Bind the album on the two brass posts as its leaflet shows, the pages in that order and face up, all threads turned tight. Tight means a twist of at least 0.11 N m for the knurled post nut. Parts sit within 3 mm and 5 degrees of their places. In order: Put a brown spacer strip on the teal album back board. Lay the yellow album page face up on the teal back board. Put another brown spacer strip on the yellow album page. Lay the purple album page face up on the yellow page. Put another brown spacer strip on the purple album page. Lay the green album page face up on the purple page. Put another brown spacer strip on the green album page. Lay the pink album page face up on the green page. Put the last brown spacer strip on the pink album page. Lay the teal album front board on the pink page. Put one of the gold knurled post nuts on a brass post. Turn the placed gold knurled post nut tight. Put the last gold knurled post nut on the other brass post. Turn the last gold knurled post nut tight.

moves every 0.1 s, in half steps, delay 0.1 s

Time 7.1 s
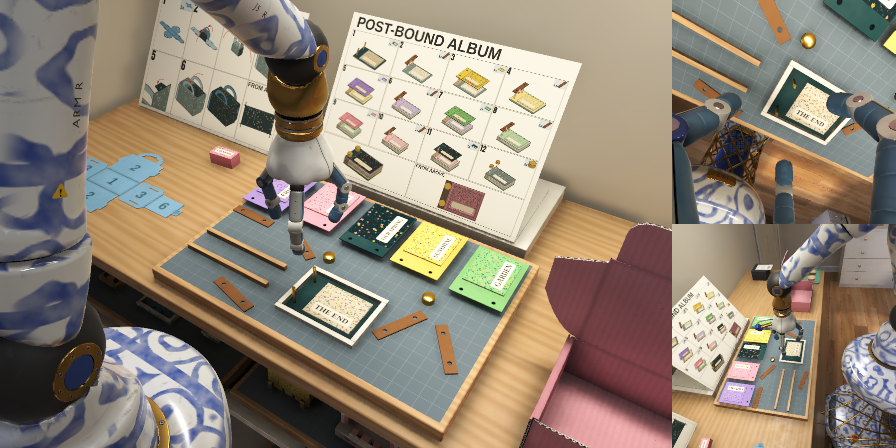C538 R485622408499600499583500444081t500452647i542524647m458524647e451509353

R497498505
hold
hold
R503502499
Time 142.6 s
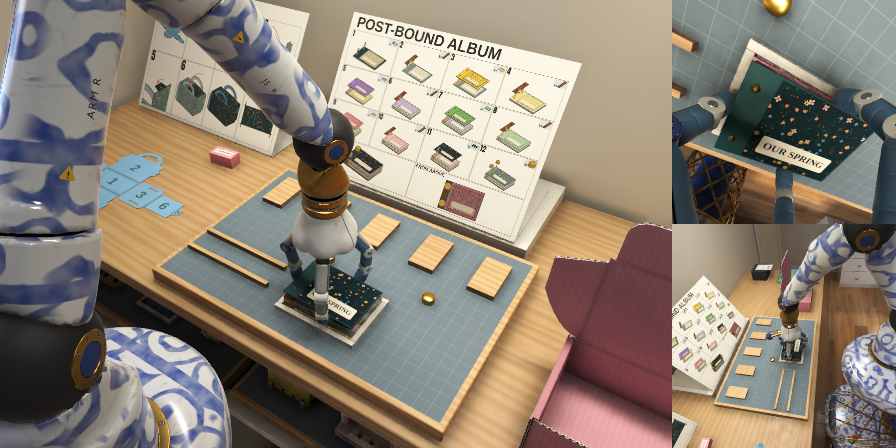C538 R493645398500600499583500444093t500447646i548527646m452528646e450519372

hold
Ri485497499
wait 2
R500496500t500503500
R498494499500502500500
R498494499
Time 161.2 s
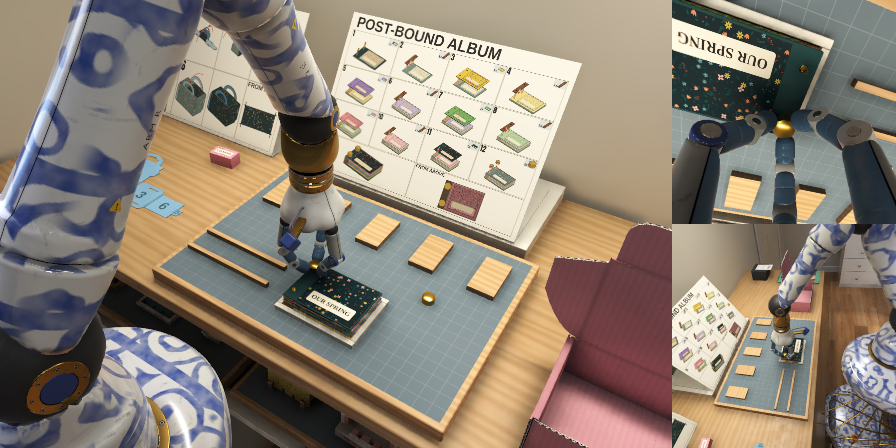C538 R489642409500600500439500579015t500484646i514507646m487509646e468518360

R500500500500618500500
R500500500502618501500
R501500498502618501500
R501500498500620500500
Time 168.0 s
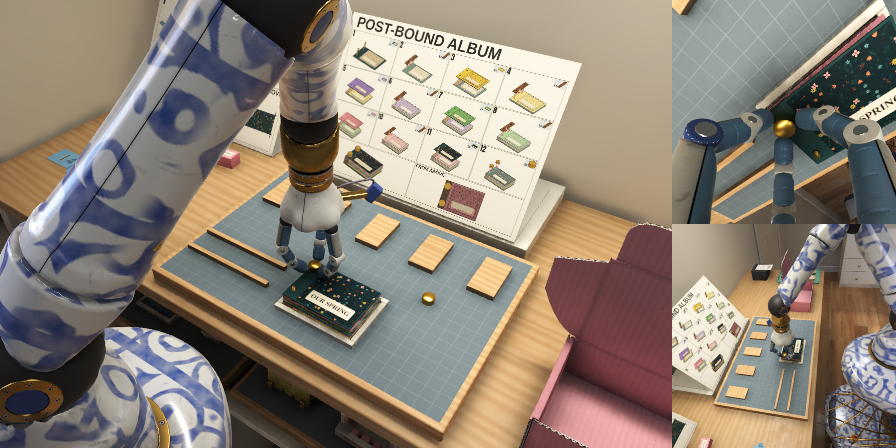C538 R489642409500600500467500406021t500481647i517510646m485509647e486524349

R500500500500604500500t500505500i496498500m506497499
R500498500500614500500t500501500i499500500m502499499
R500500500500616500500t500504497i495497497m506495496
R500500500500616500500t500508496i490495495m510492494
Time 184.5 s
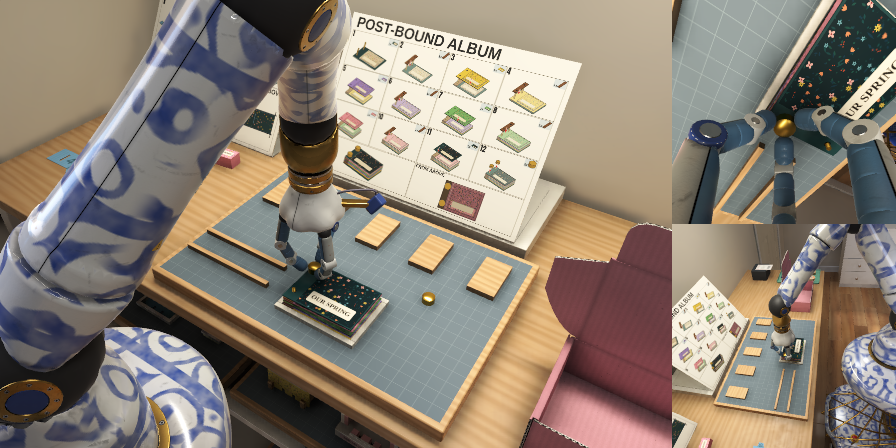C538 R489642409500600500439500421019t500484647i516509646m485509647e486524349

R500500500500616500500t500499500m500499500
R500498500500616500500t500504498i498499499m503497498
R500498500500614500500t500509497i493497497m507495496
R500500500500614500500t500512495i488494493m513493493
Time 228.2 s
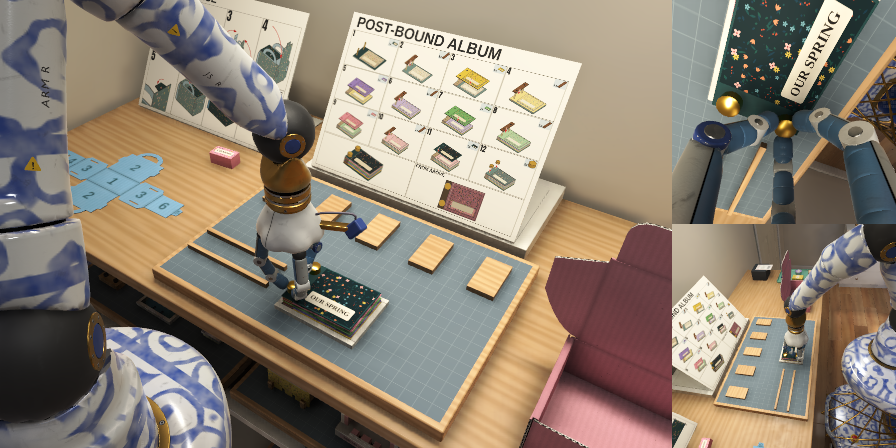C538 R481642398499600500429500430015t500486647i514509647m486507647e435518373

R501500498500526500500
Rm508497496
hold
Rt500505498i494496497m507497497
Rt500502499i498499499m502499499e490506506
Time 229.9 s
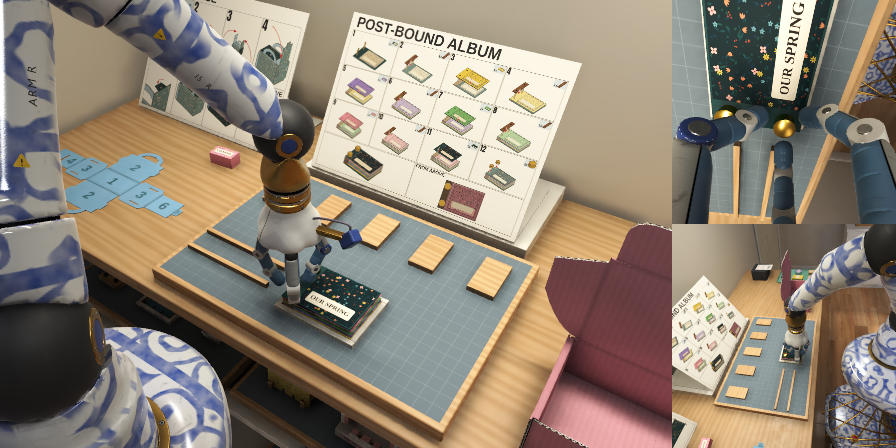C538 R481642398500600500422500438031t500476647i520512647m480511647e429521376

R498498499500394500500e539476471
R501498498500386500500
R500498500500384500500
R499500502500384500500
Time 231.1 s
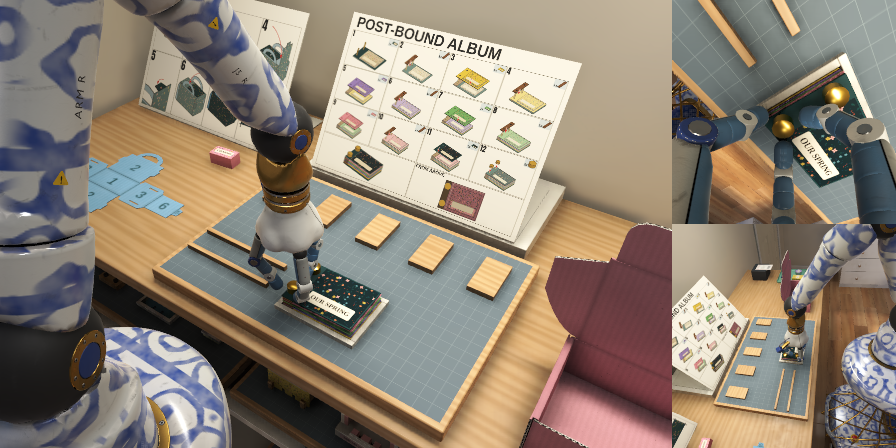C538 R481642398500600500600500499031t500476647i520512647m479511647e448514363

R500500500499386502500
R500498500499386502500
R500498500500384500500
R500500500500384500500
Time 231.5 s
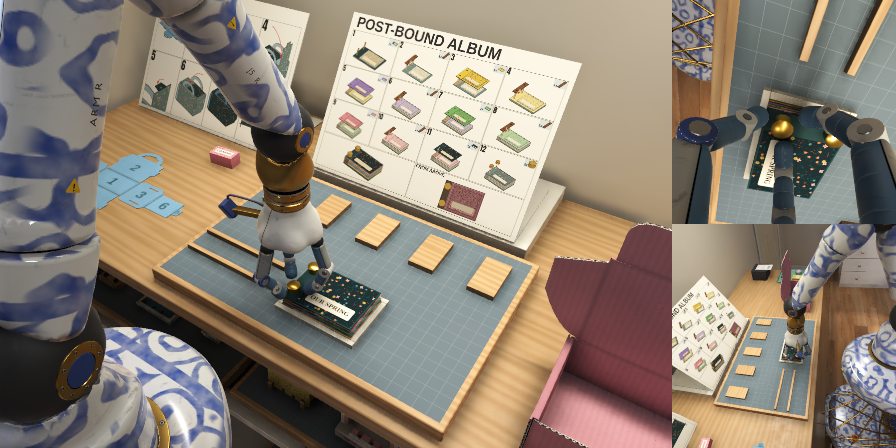C538 R481642398500600500558500581031t500476647i520512647m479511647e455513359

R500500500500386500500
R500500500500386500500
R500500500500384500500
R500500500500386500500
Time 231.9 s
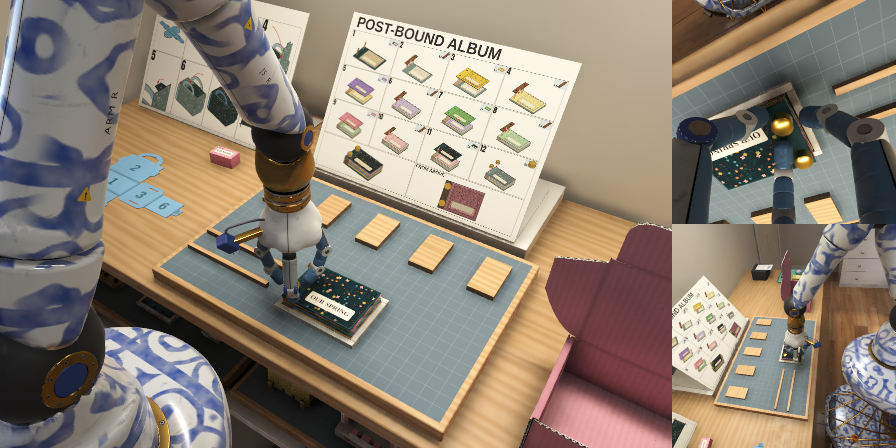C538 R481642398500600500487500599031t500476647i520512647m479511647e459513357

R500500500498386499500
R500500500498386499500
R500500500500384500500
R501500498500384500500
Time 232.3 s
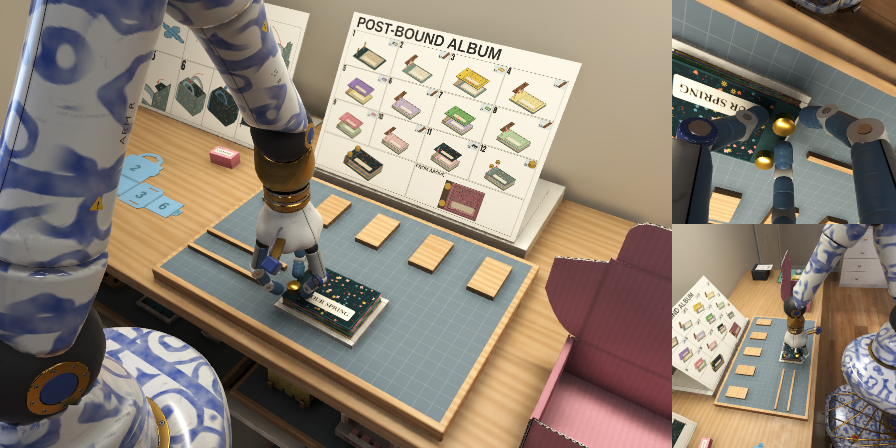C538 R481642398500600500417500555031t500476647i520512647m479511647e464513354

R498500499500384500500
R498500499500384500500
R500500500500386500500
R500500500500386500500
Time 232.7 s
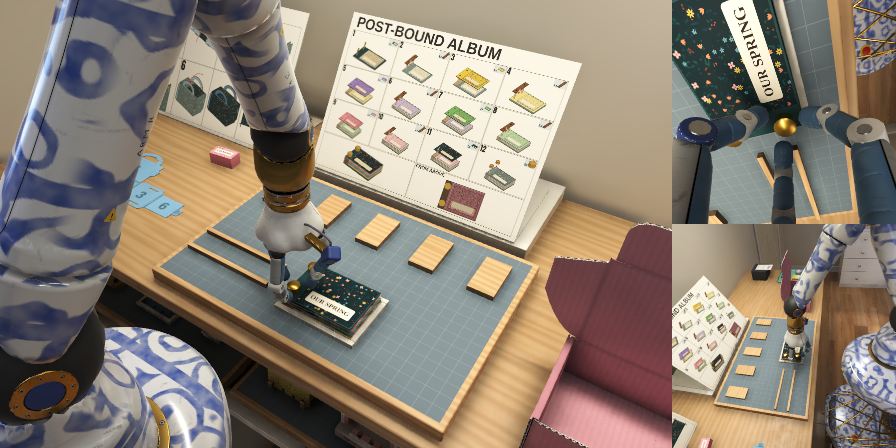C538 R481642398500600500404500472031t500476647i520512647m479511647e470514350

R500500500500384500500e525508484
R501502498500386500500
R498502499500392500500e547520474
R500502500500432500500
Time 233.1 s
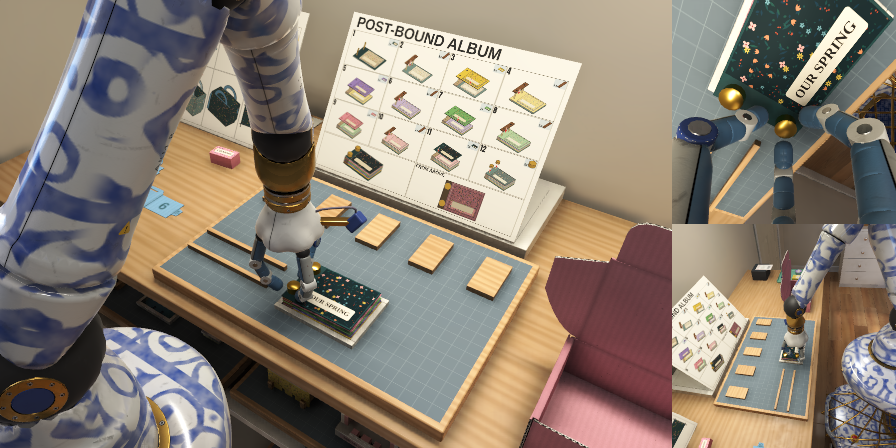C538 R481642398500600500458500409031t500476647i520512647m479511647e476516347

hold
hold
hold
R499498497t500504500i497498500m503499500e507502492
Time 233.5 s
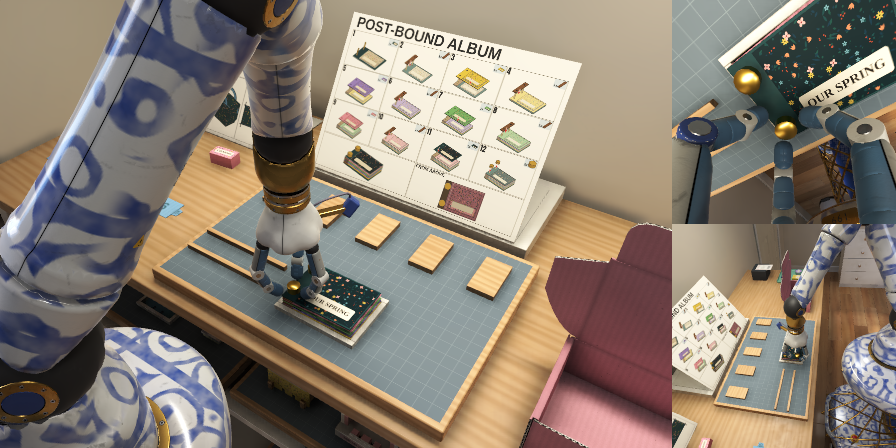C538 R481643398500600500487500401031t500476647i520512647m479511647e481519344

R499496497500508500500t500507500i495497500m505498500e511504488
R499496497500530500500i495497500m505497500e504500493
R500498500500556500500t500507500i495497500m505497500
R500500500500586500500t500506500i495497500m505497500
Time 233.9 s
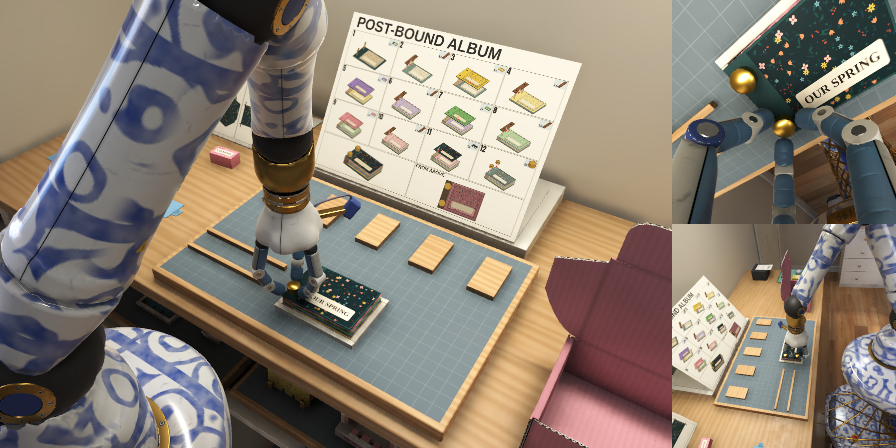C538 R481642398500600500472500404020t500482647i516509647m484509647e481518344

R500500500500606500500t500501499i495497499m505497499
R500500500500616500500t500504498i497499498m502499499e460484523
R500500500500616500500t500508496i493497496m506497496
R500500500500618500500t500512495i489494494m511494494
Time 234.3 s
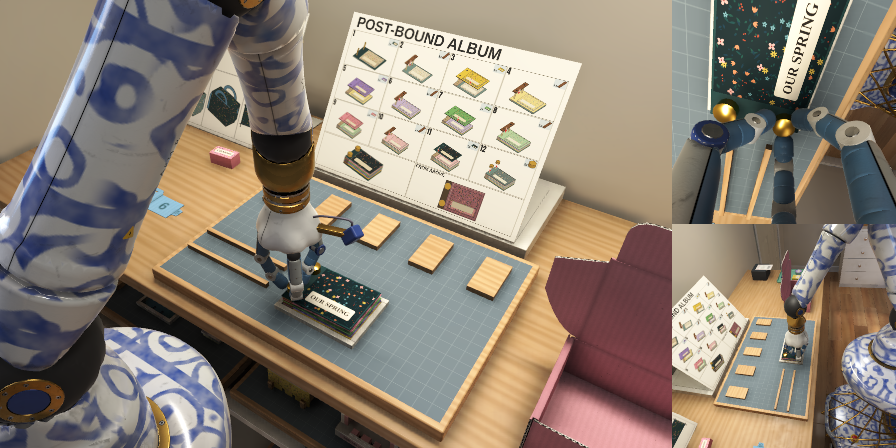C538 R481642398500600500412500452016t500484647i515508647m486508647e473516348

R500500500500616500500t500514494i486493493m513492493
R500498500500616500500t500513494i486493493
R500498500500618500500m512491493
R500500500500616500500
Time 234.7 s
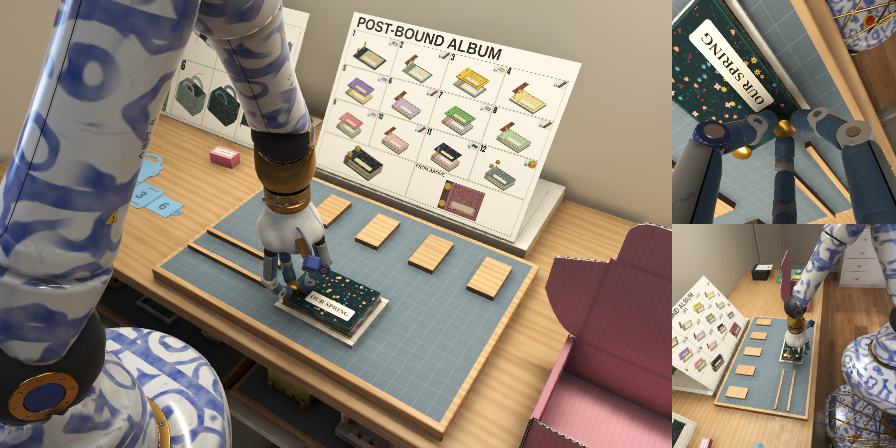C538 R481642398500600500403500525014t500485647i514507647m487508647e469514351

R500500500500616500500
R500498500500616500500
R499498502500616500500
R500500500500618500500
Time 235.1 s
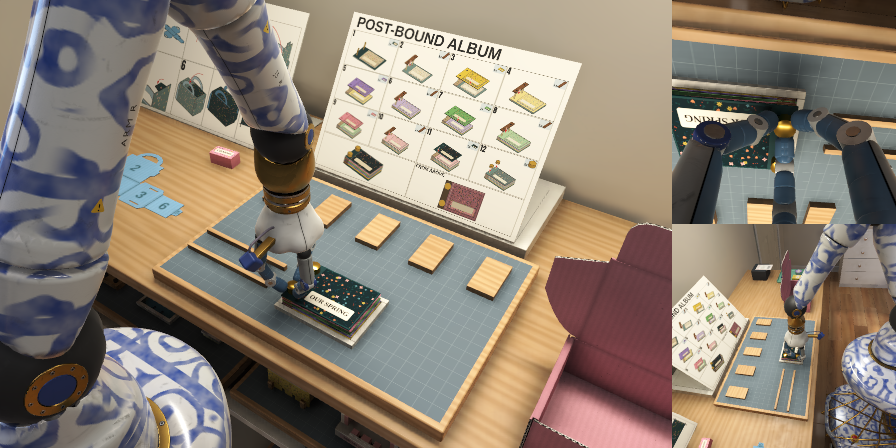C538 R481642398500600500456500590014t500485647i514508647m487508647e463513354

R500500500500618500500
R500498500500616500500
R500498500500616500500
R501500498500616500500
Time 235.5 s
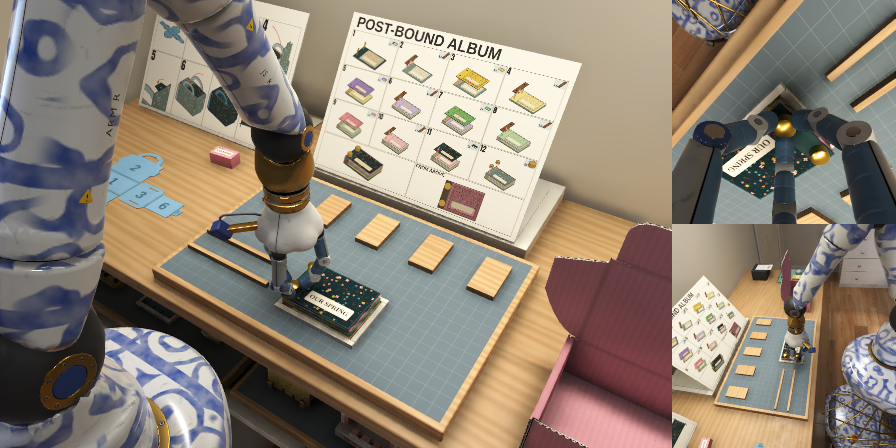C538 R481642398500600500541500591014t500486647i514508647m487508647e458513357

R501500498500618500500
R499500497500618500500
R498500499500614500500
R498500499501616498500
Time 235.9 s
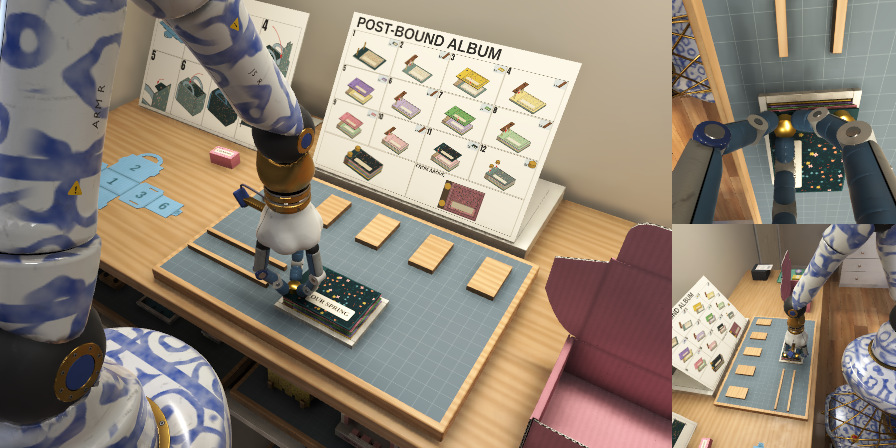C538 R481643398499600499596501528014t500486647i514508647m487508647e453513360

R501498498501618498500
R499498497500616500500t500511495i486493493m512490493
R499500497500616500500
R499500497500614500500
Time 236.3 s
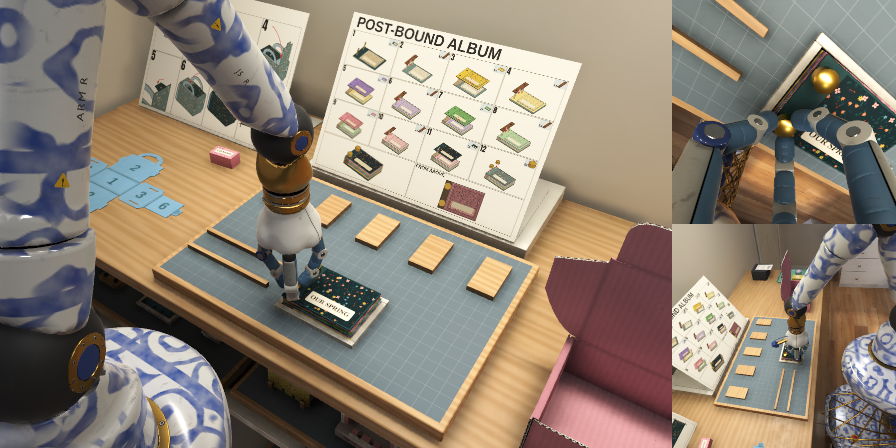C538 R481642397500600500583500445014t500485647i514508647m487508647e448514363

R499500497500618500500
R500500496500618500500
R498500495500616500500
R498500495500616500500
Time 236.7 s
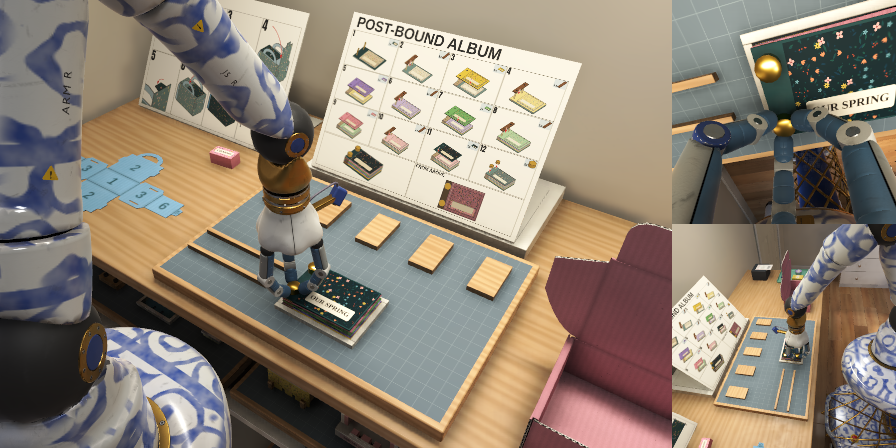C538 R481643397500600500512500401014t500485647i514507647m487507647e442515367

R498500495500616500500
R498500495499616502500
R498502495499610502500e448528540
R498502495498568499500
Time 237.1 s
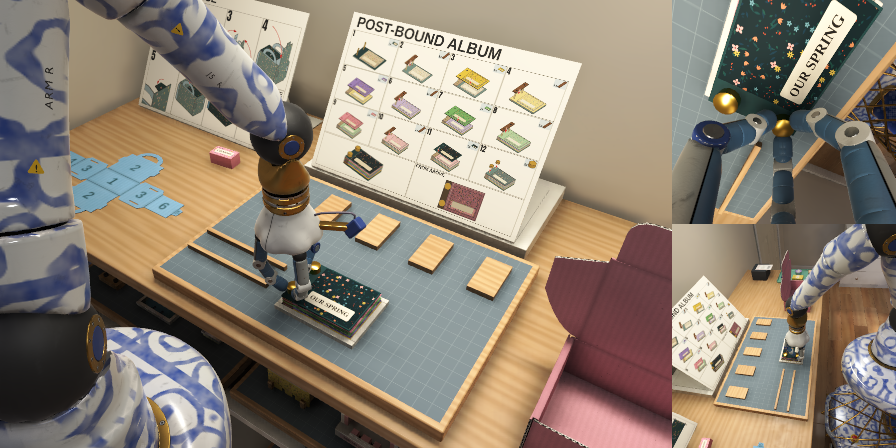C538 R481642397500600501433500426014t500484648i513507647m486506647e436517371

R497500496498524499500t500513494i489494494
hold
hold
Rt500510496i492495496m511494495e492504507
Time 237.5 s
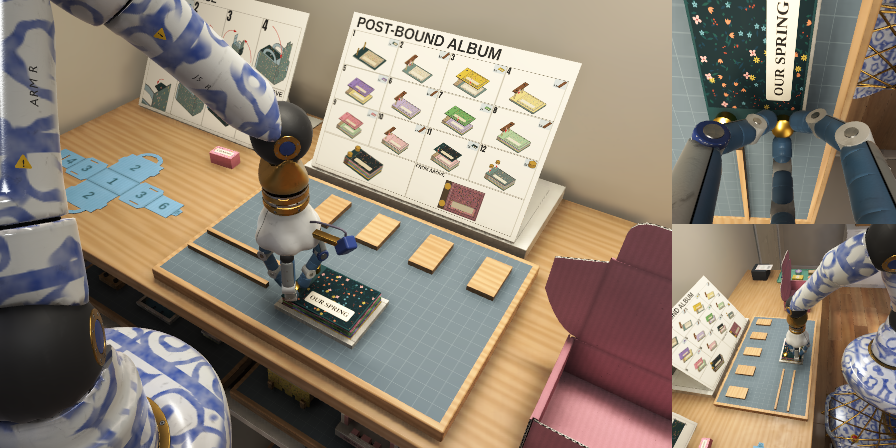C538 R481642397500600500413500451014t500484648i512507647m486506647e430520375

R500498496499492502500t500503499i497498499m504498499e486508508
R500496496498466499500t500499500i501500500m499500500e495502502
R498496495498438499500t500499500i501501500m499500500
R499498497499408502500t500499499i502501499m499501499
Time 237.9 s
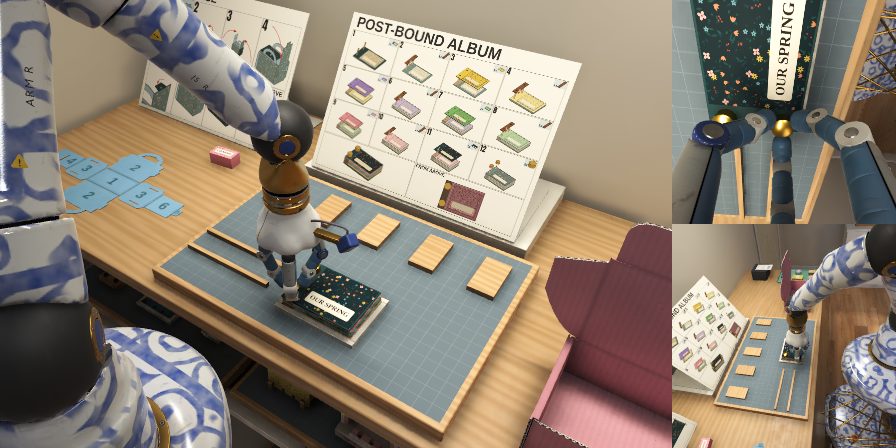C538 R481642397500600500418500443017t500483648i513508647m484506648e428521376

R500500500499390502500t500499499i502501500m499502499
R499500502500384500500t500496499i505503500m496504500
R499500502500384500500t500495498i506503500m495504499
R501498503500384500500i505503500m497503500
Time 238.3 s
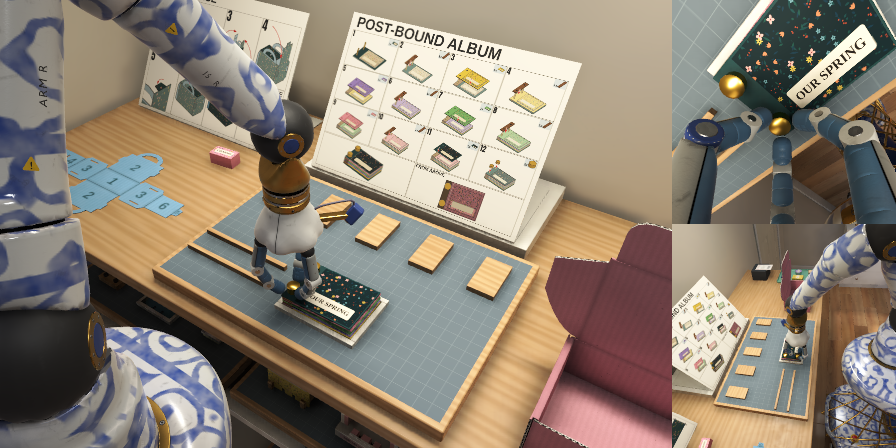C538 R481642397500600500479500402023t500479648i516509647m482508647e435517371

R501498503500384500500t500499499
R502500501500384500500t500501500m500501500
R502500501500382500500
R501500503500386500500
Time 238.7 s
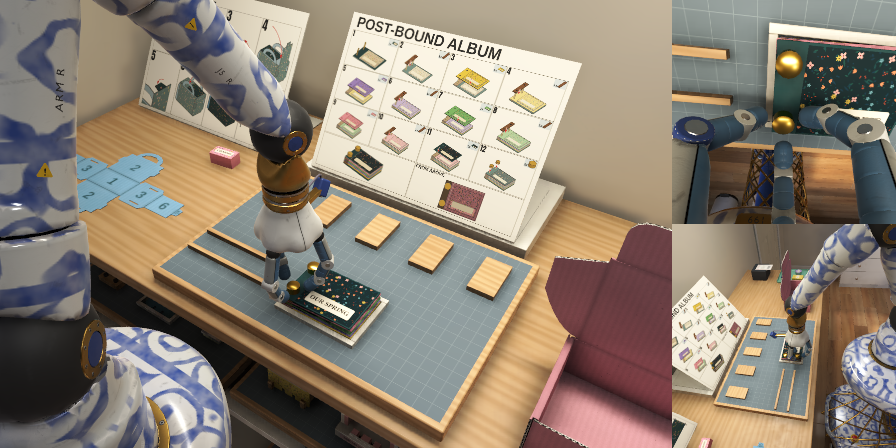C538 R481642397500600500562500421031t500476646i520512647m479511647e442515367

R501498503500384500500
R500498500500384500500
R500500500500384500500
R502500501500386500500
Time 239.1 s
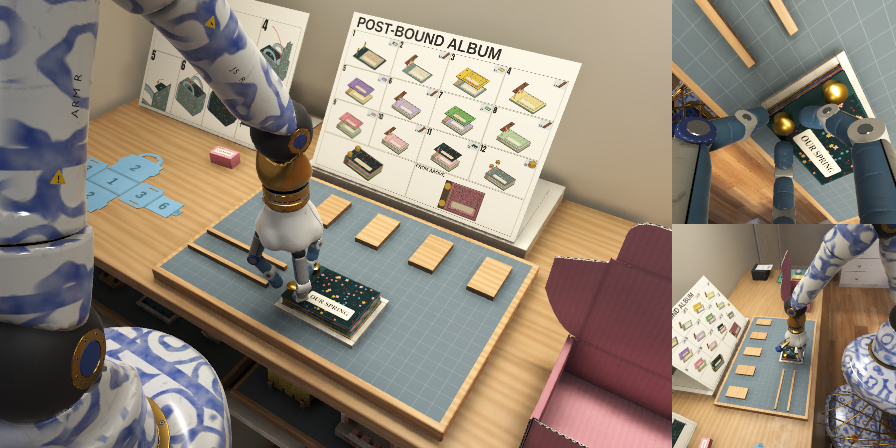C538 R481642397500600500600500496031t500476646i521512647m480511647e448513363

R502500501499384502500
R500500500499384502500
R499500502500384500500
R500498500500384500500
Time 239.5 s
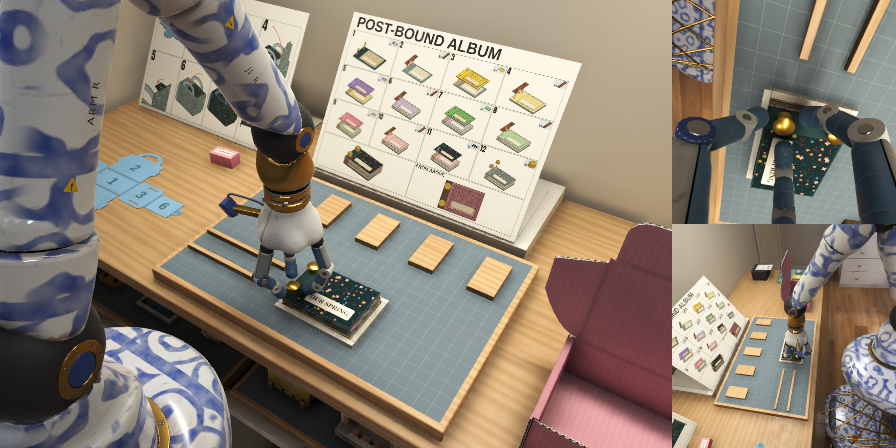C538 R481642398500600500568500573031t500476646i521512647m480511647e453513360

R500500500500386500500
R500500500500386500500
R500500500500384500500
R500500500500382500500
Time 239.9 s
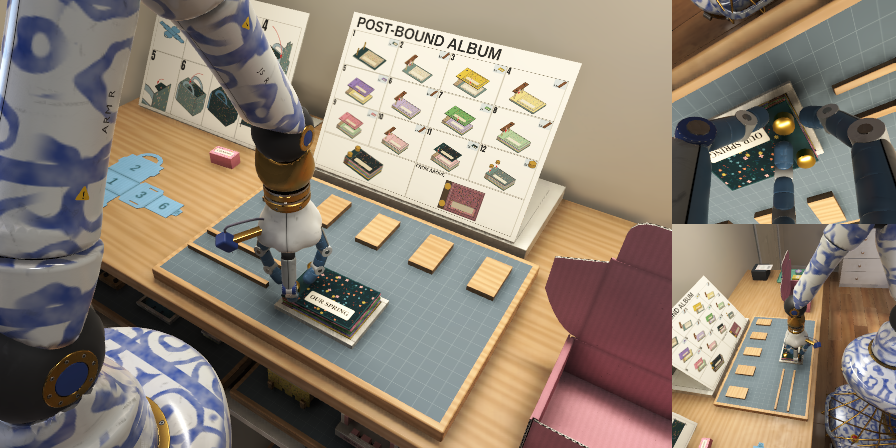C538 R481642398500600500489500599031t500476646i521512647m480511647e458513357

R500500500498384499500
R498500499498384499500
R498500499500384500500
R501500498500382500500
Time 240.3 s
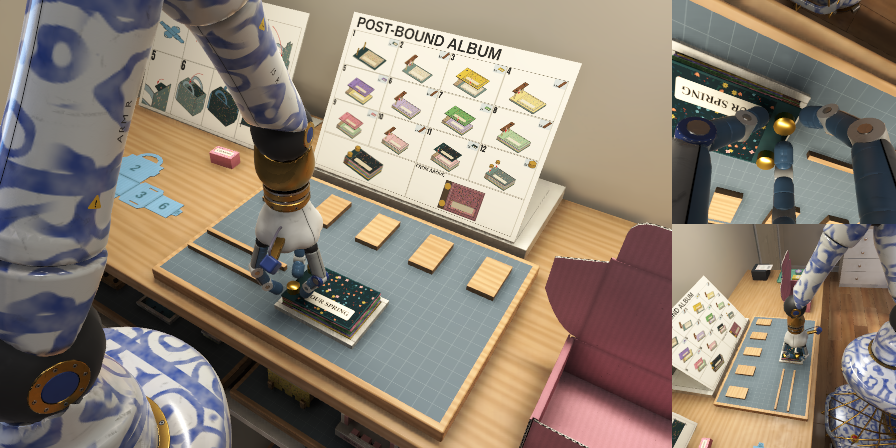C538 R481642398500600499417500556031t500476646i521512647m480511647e463513354

R501498498500384500500
R500500500500386500500
R500500500500384500500
R500500500500384500500
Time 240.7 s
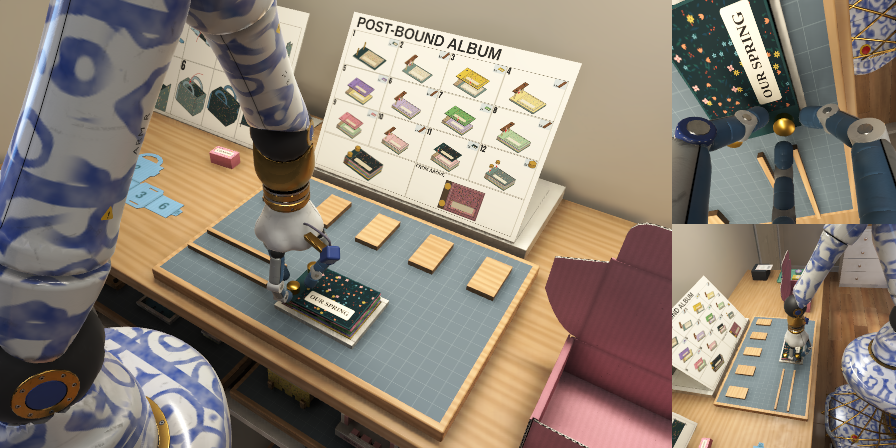C538 R481642398500600500404500473031t500476646i521512647m480511647e469514351

R500500500500384500500
R498502499500384500500
R500502500500392500500e552522469
R501502498500430500500
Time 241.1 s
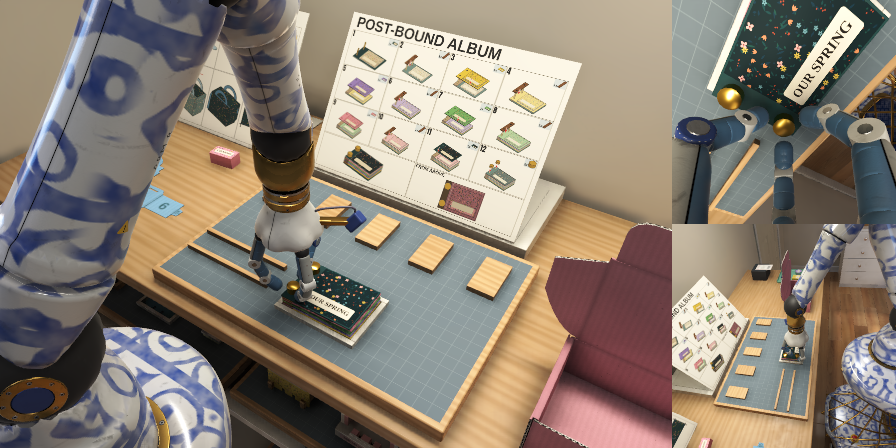C538 R481642398500600500458500409031t500476646i521512647m480511647e475516347

R503500499502474501500
hold
hold
R499500502500504500500t500502500i497498500m503499500e508504498
